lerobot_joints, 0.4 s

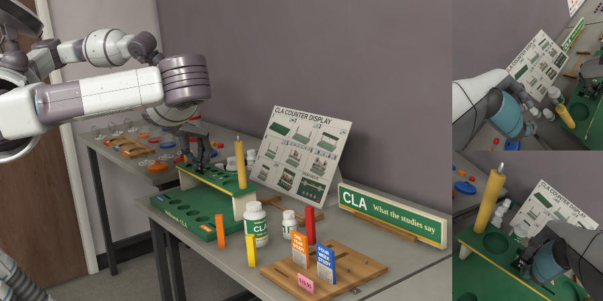R joints 120 22 -111 120 42 -69 94, 614 115 166, 7 0 -100, 94 32 7, 0, tips 22 47 153, 34 68 155, 9 66 154. L joints 142 78 -113 125 77 -60 37, 622 330 332, 0 0 -100, -97 25 0, 26, tips 22 -35 153, 34 -81 155, 9 -81 154. Torso joints 481. Base. Camera 269 -1640 744, 24 93 -29, 96 -28 -10
{"right_j1.pos": 120.0, "right_j2.pos": 22.0, "right_j3.pos": -111.4, "right_j4.pos": 120.1, "right_j5.pos": 42.3, "right_j6.pos": -68.9, "right_j7.pos": 94.0, "right_grip.pos": 0, "right_thumb_x.pos": 22.0, "right_thumb_y.pos": 47.4, "right_thumb_z.pos": 152.8, "right_index_x.pos": 34.3, "right_index_y.pos": 68.0, "right_index_z.pos": 154.7, "right_middle_x.pos": 9.4, "right_middle_y.pos": 66.3, "right_middle_z.pos": 154.4, "left_j1.pos": 142.0, "left_j2.pos": 77.8, "left_j3.pos": -112.8, "left_j4.pos": 124.8, "left_j5.pos": 77.2, "left_j6.pos": -60.2, "left_j7.pos": 36.7, "left_grip.pos": 22, "left_thumb_x.pos": 21.9, "left_thumb_y.pos": -34.5, "left_thumb_z.pos": 152.9, "left_index_x.pos": 33.6, "left_index_y.pos": -81.3, "left_index_z.pos": 154.7, "left_middle_x.pos": 9.0, "left_middle_y.pos": -81.2, "left_middle_z.pos": 154.1, "t1.pos": 480.5, "forward.pos": 0.0, "left.pos": 0.0, "turn_left.pos": 0.0}

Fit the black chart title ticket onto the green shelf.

{"right_j1.pos": 119.7, "right_j2.pos": 21.9, "right_j3.pos": -111.5, "right_j4.pos": 119.9, "right_j5.pos": 42.0, "right_j6.pos": -68.9, "right_j7.pos": 94.1, "right_grip.pos": 0, "right_thumb_x.pos": 24.0, "right_thumb_y.pos": 58.4, "right_thumb_z.pos": 148.8, "right_index_x.pos": 32.3, "right_index_y.pos": 63.0, "right_index_z.pos": 152.7, "right_middle_x.pos": 8.8, "right_middle_y.pos": 60.0, "right_middle_z.pos": 151.4, "left_j1.pos": 142.0, "left_j2.pos": 77.8, "left_j3.pos": -112.8, "left_j4.pos": 124.7, "left_j5.pos": 77.2, "left_j6.pos": -60.2, "left_j7.pos": 36.6, "left_grip.pos": 22, "left_thumb_x.pos": 21.8, "left_thumb_y.pos": -34.7, "left_thumb_z.pos": 152.9, "left_index_x.pos": 33.6, "left_index_y.pos": -81.2, "left_index_z.pos": 154.7, "left_middle_x.pos": 9.3, "left_middle_y.pos": -80.9, "left_middle_z.pos": 153.7, "t1.pos": 480.5, "forward.pos": 0.0, "left.pos": -0.1, "turn_left.pos": 0.0}
